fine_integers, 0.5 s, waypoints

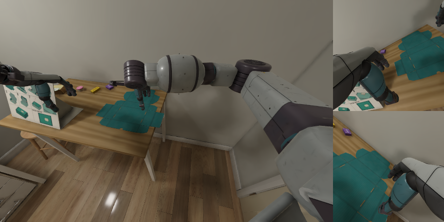R 714 -117 159, 1 -1 -100, 89 -45 1, 92, tips 21 2 154, 30 114 155, 6 114 154. L 771 249 242, -1 0 -100, -88 47 0, 92, tips 22 -2 153, 30 -114 155, 6 -114 154. Base. Head -24 46. Camera 205 -33 584, 64 -28 -72, -40 -91 0
71388,-11689,15942,26689,16348,-1,9196,2140,195,15375,2973,11418,15458,587,11444,15444,77100,24907,24220,16134,-26851,1,9165,2168,-213,15302,2975,-11426,15498,594,-11410,15442,0,0,0,-4169,8028

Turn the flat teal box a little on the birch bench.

71875,-11525,4634,27207,15461,139,9241,2155,177,15375,2973,11374,15440,581,11426,15444,84107,15487,15334,13811,-28197,149,9180,2168,-130,15328,2979,-11439,15505,588,-11412,15441,16,52,3,-4167,8026
